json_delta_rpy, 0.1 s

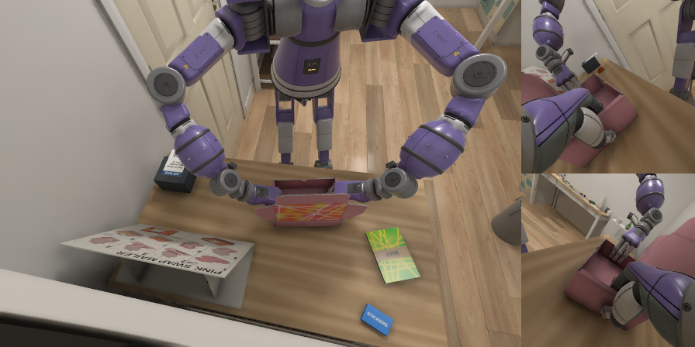R 443 -157 33, 1 13 -99, 5 99 13, 3, tips 15 38 122, 20 55 124, 5 57 123, -13 57 122. L 435 59 28, -4 -13 -99, 24 96 -14, 8, tips 16 -40 123, 20 -65 125, 4 -62 125, -12 -59 121. Base. Camera 813 -128 828, -53 -8 -84, 1 99 -10

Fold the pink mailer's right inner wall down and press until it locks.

{"right": {"grip": 0.00}, "left": {"grip": 0.12, "thumb": {"thumb_x": -0.1, "thumb_y": 1.0, "thumb_z": 0.1}, "index": {"index_x": 0.0, "index_y": -2.0, "index_z": 0.1}, "ring": {"ring_x": 0.0, "ring_y": -1.8, "ring_z": -0.1}}}
